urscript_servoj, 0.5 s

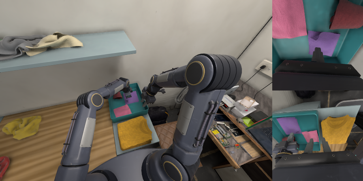R joints -21 25 -30 111 16 42 -109, 440 -189 985, 10 30 -95, -99 0 -10, 29. L joints -21 82 12 44 -31 53 129, 630 -124 861, 16 -18 -97, 99 0 17, 0. Torso joints 559. Base. Camera 50 -23 1572, 65 -19 -73, -28 -96 0
servoj([-0.3613, 0.4316, -0.5236, 1.9337, 0.2724, 0.7403, -1.9095]) # right
rq_move(188) # right
servoj([-0.3726, 1.4236, 0.2140, 0.7655, -0.5424, 0.9333, 2.2473]) # left
rq_move(255) # left
set_torso([0.559])
set_base([0.000, 0.000, 0.0000])

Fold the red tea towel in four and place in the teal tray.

servoj([-0.4629, 0.3119, -0.5567, 2.0417, 0.1781, 0.8063, -1.7706]) # right
servoj([-0.3855, 1.6017, 0.1946, 0.5344, -0.5329, 1.0146, 2.2040]) # left
